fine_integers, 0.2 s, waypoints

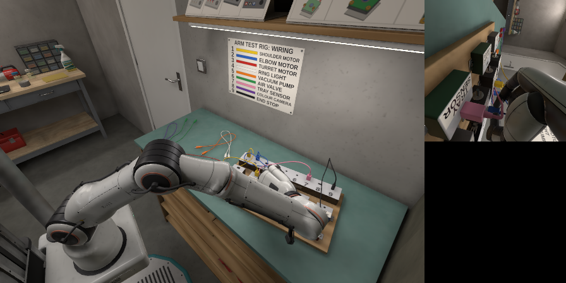R 740 -143 75, 79 39 -47, -40 91 9, 0, tips 22 52 154, 25 82 157, 9 64 89, -15 61 80, -31 59 72. Base. Camera 242 -526 731, 38 70 -60, 85 -52 -7
73957,-14305,7516,-3737,20484,3455,40,2243,5158,15398,2540,8212,15708,913,6445,8867,-1477,6127,7963,-3125,5923,7221,0,0,0

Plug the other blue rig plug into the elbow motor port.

74052,-14296,7423,-3774,20498,3440,0,2718,7152,14421,3055,6034,14483,915,6443,8877,-1509,6153,7949,-3055,5910,7228,5,-9,-2
